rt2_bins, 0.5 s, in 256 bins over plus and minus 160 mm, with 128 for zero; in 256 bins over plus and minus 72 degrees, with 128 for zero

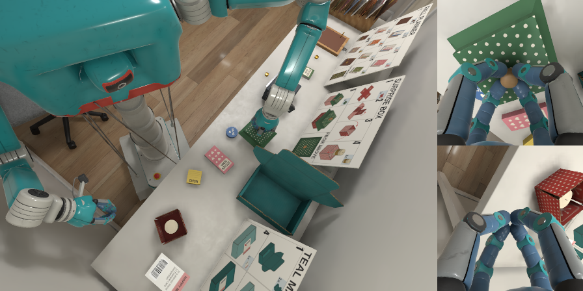R 419 -158 111, 21 47 -86, 89 27 37, 4, tips 0 -9 123, 9 0 124, 0 9 124, -9 0 124. L 335 426 90, 0 0 -100, 74 67 0, 13, tips 0 12 122, 14 0 123, 0 -14 122, -12 0 122. Base. Camera 575 76 856, -29 21 -93, 41 91 8

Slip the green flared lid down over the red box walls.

0 128 128 128 128 128 128 249 128 128 128 128 128 128 128 128 128 128 128 128 122 36 152 129 128 118 254 128 126 128 126 128 127 128 130 127 130 128 127 128 128 128
